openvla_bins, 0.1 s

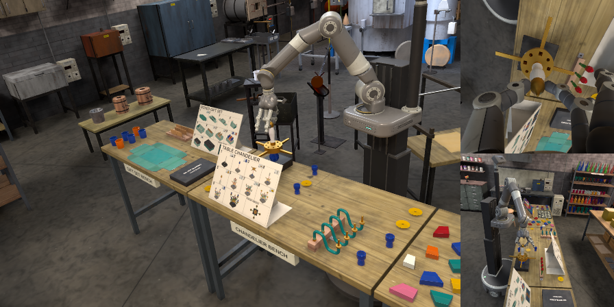R 229 -169 2046, 14 88 45, -57 44 -69, 21, tips 0 -23 175, 30 105 171, 0 22 177, -30 106 171. Base. Camera 1958, -14 -88 -46

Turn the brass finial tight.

127 128 128 132 165 146 10 128 128 128 128 128 128 128 128 128 128 126 129 128 128 128
